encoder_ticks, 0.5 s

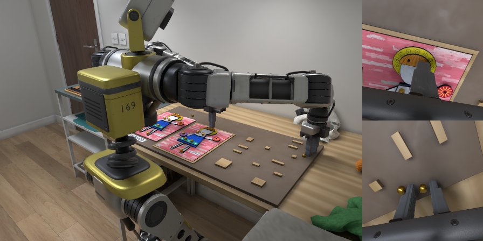R joints 85 45 -110 63 98 -68 -63, 534 -358 24, 0 0 -100, 98 -18 0, 25. L joints 90 18 -109 93 89 -71 80, 426 37 53, 0 0 -100, 8 -100 0, 0. Torso joints 389. Base. Camera -427 -668 555, 63 67 -40, 72 -70 -3
3019,2557,797,2763,3163,1275,1336,25,3072,2251,806,3109,3058,1244,2963,0,389,0,0,2048

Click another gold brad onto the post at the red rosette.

3016,2555,797,2757,3165,1276,1333,25,3067,2249,805,3106,3053,1245,2963,19,390,0,0,2048
